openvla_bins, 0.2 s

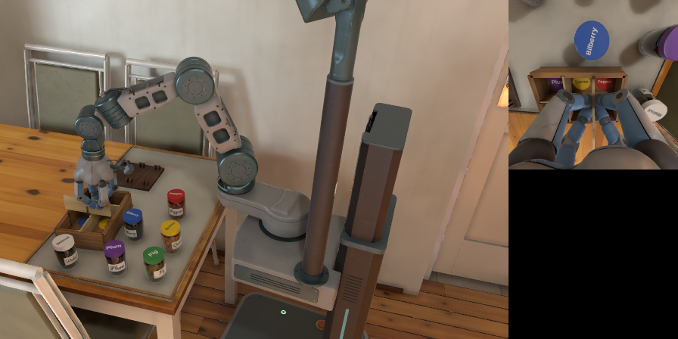R -449 94 1335, -12 83 55, -79 26 -56, 4, tips 0 -11 156, 12 0 156, 0 12 156, -11 0 157. Base. Camera 951, 4 -84 -55

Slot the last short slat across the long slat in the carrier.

128 130 129 128 128 128 0 128 128 128 128 128 128 128 128 128 128 128 128 128 128 128
